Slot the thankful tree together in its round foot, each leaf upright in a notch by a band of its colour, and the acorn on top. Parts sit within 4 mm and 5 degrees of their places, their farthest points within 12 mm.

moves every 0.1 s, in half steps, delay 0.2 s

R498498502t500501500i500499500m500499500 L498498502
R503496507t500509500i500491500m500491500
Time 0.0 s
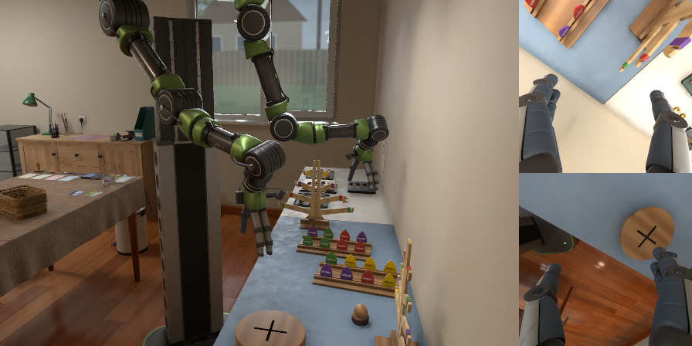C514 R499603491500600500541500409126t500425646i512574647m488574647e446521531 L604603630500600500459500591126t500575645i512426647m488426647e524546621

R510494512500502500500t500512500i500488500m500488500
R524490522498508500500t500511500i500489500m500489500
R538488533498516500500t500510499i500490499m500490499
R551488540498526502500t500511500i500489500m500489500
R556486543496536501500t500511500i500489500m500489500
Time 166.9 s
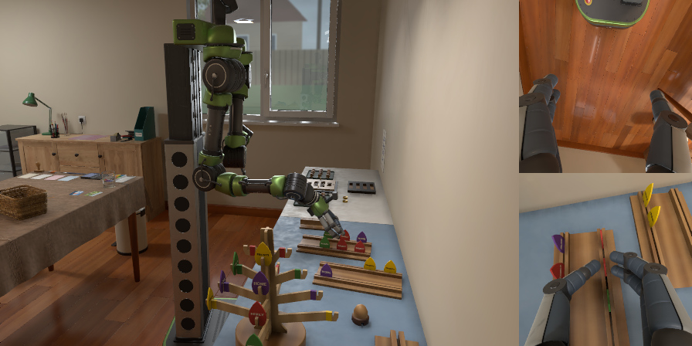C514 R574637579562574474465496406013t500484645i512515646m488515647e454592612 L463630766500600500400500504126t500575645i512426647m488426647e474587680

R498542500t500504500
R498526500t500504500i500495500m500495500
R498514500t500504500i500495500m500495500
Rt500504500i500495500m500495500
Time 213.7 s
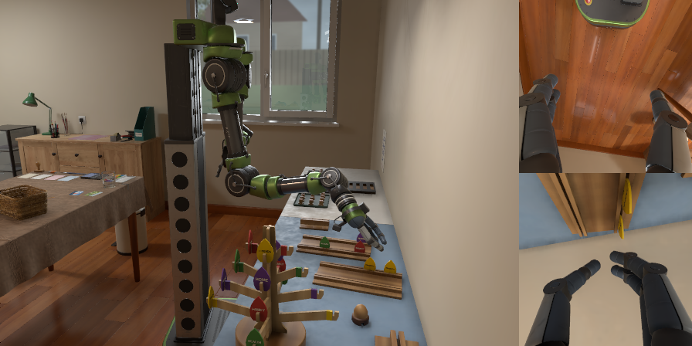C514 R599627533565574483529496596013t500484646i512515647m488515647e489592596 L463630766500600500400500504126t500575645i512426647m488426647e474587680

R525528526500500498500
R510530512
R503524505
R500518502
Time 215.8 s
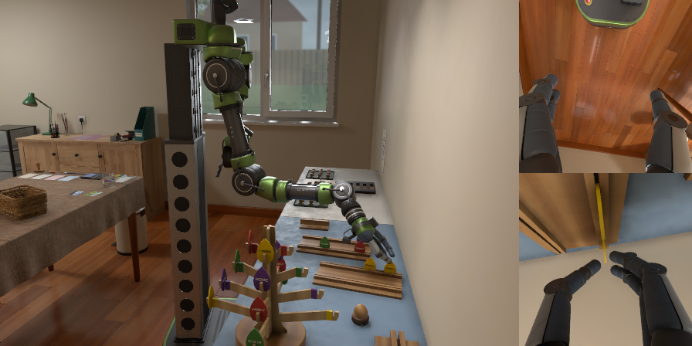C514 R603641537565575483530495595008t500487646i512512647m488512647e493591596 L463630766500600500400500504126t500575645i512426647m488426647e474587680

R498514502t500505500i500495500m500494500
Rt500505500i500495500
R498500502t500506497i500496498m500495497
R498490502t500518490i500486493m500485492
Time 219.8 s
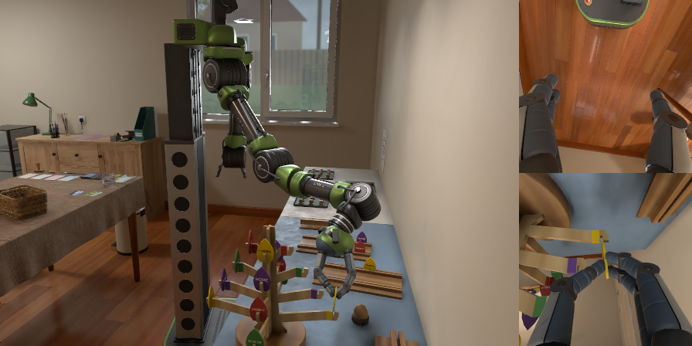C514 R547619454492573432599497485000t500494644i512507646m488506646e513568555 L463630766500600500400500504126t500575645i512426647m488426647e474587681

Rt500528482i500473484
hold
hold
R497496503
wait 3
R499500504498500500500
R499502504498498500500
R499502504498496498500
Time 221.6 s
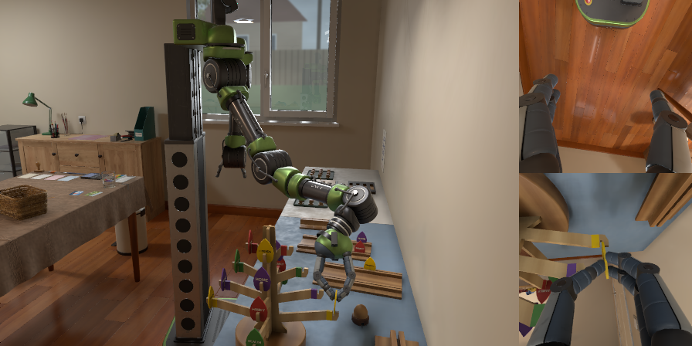C514 R547622454494573431599497489000t500494644i512507646m488506646e513569556 L463630766500600500400500504126t500575645i512426647m488426647e474587681

R500522502498500498500
R495514503
hold
R493502503500500498500
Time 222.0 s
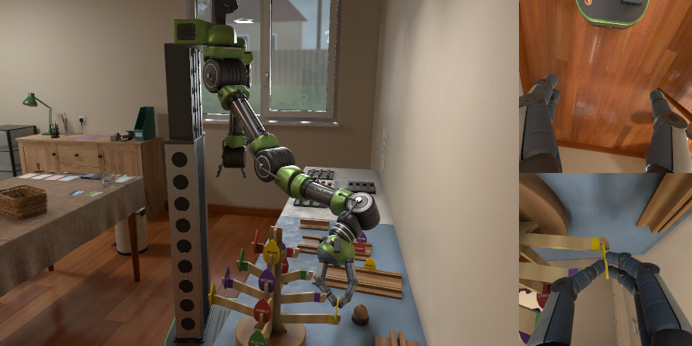C514 R548626454494572431599498489000t500494644i512507646m488506646e514568555 L463630766500600500400500504126t500575645i512426647m488426647e474587680

R493502503
R495508503500500498500t500527483i500473483
R498512502
R498512502500500498500
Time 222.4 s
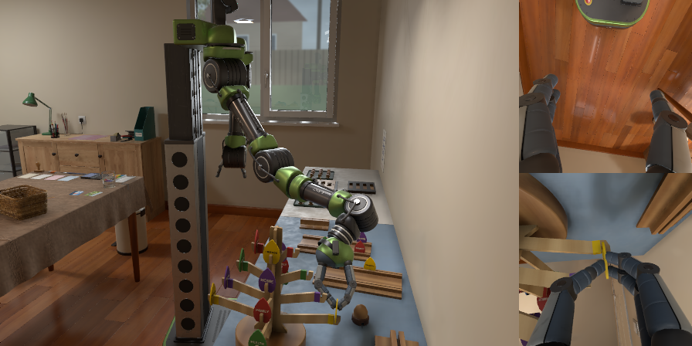C514 R548627454494572431599497489000t500494644i512507646m488506646e513569555 L463630766500600500400500504126t500575645i512426647m488426647e474587680

R498510502
R498506502
R498504502
hold
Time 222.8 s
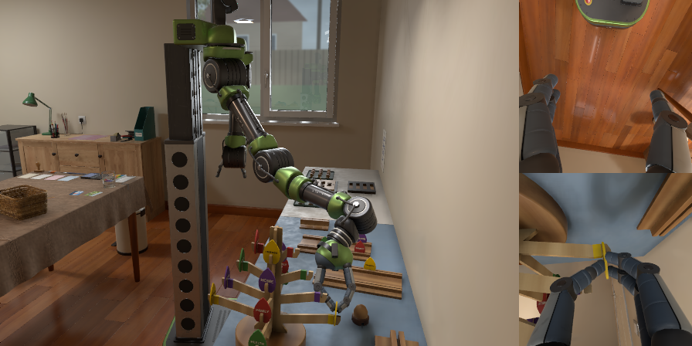C514 R547629454495573431599496489000t500494644i512507646m488506646e513568555 L463630766500600500400500504126t500575645i512426647m488426647e474587680

hold
hold
Rt500514493i500485493m500485493
R500498502500502500500t500499500i500499500m500499500
R500498502499506506500t500499500i500501500m500501500
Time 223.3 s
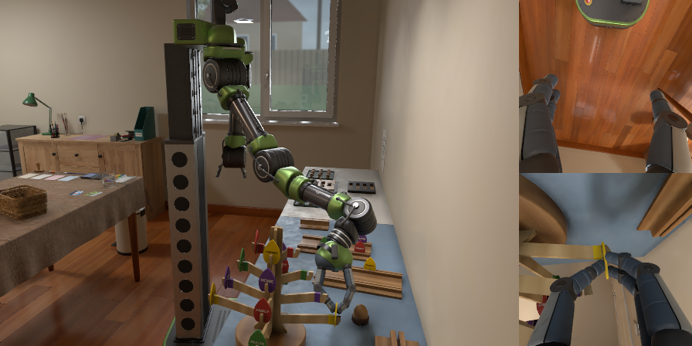C514 R548629454495573431599496489000t500493644i512507646m488506646e514568555 L463630766500600500400500504126t500575645i512426647m488426647e474587680

R499498504500510510500t500498500i500503500m500503500
R502492511500510510500t500497500i500504500m500504500
R506482520t500501499i500499499m500499499
R511468541t500495500i500504500m500505500
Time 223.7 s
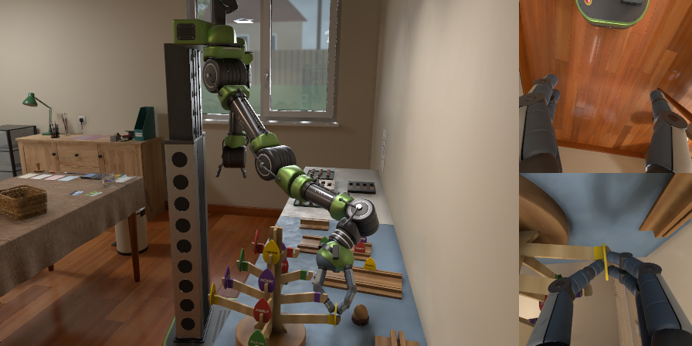C514 R548629455489572432599500484004t500489645i512510646m488510647e516565553 L463630766500600500400500504126t500575645i512426647m488426647e474587680

R515458561500500500500i500504500m500505500
R524454587500496500500t500495501
R532456607500490500500
R540464626502478500500
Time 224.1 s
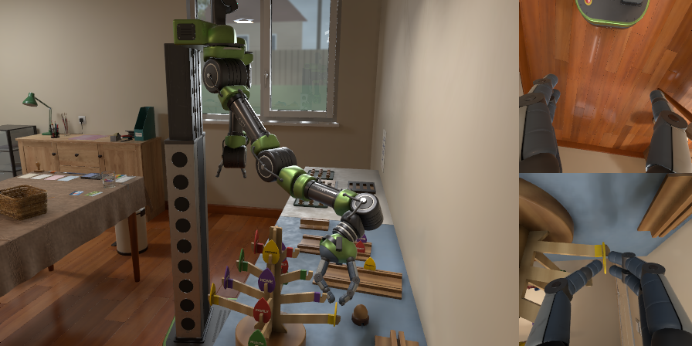C514 R550624462489572432599501484011t500486645i512513646m488514647e515570559 L463630766500600500400500504126t500575645i512426647m488426647e474588681

R545474637502466500500
R548482644502456498500t500499500
R548490646500452498500
R550494646500450498500
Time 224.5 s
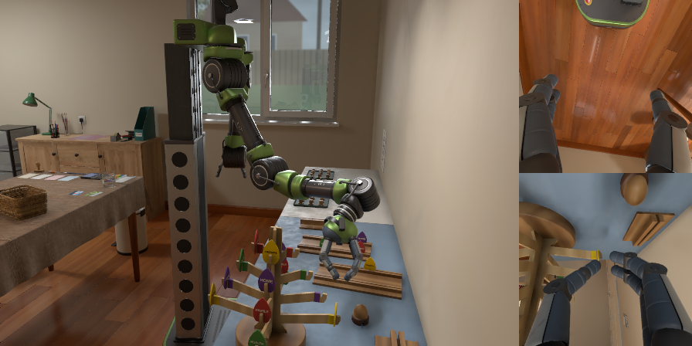C514 R557620482499573432600501499013t500485645i512514646m488515647e508581575 L463630766500600500400500504126t500575645i512426647m488426647e474587680

R551500647500448498500
R552504645502448500500
R554510643502448498500
R552514643502448498500
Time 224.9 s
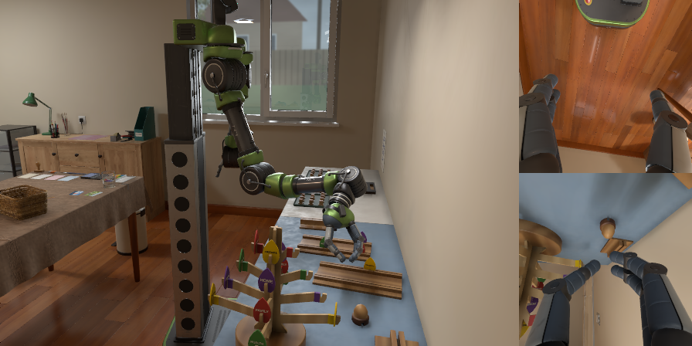C514 R566620507520573435596500529013t500484645i512514646m488515647e499589589 L463630766500600500400500504126t500575645i512426647m488426647e474587680

R554518643502448498500
R552520643502448498500
R553522641502448498500
R551526640502448498500
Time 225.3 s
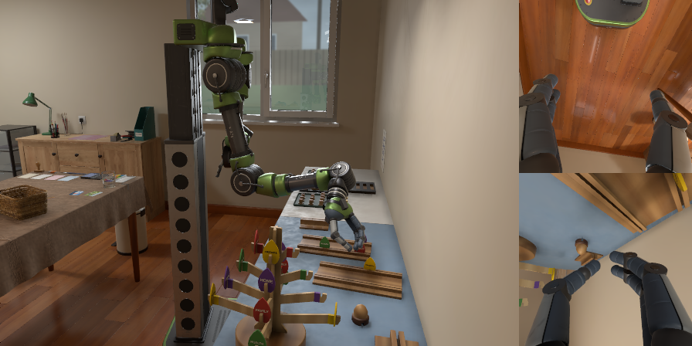C514 R575622529537574443584499554013t500484645i512514646m488515647e490592598 L463630766500600500400500504126t500575645i512426647m488426647e474587680

R550526642502446498500
R546524643502446498500
R546520643502446498500
R542518644502448498500
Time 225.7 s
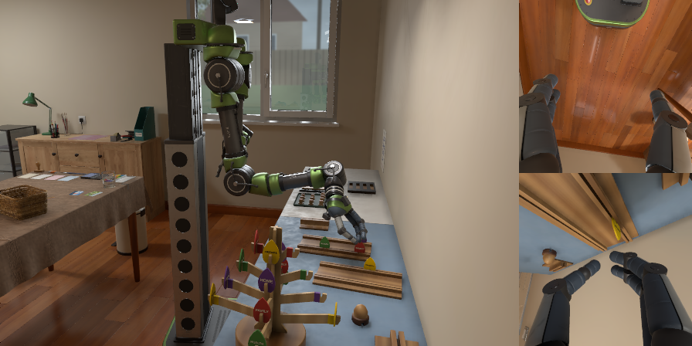C514 R582626549550574455569499573013t500484645i512514646m488515647e482593603 L463630766500600500400500504126t500575645i512426647m488426647e474587680

R541514646502448498500
R539510646502450498500
R538506644504452499500
R534504633504460499500
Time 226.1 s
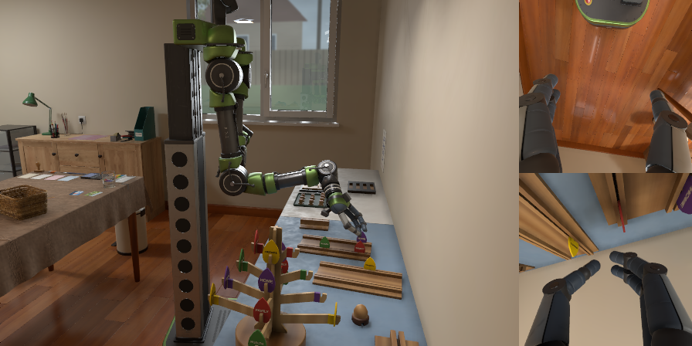C514 R589629571560574470546498589013t500484645i512514646m488515647e478594605 L463630766500600500400500504126t500575645i512426647m488426647e474587680

R529504617502470498500
R523506591
R516510565500490498500
R510518539
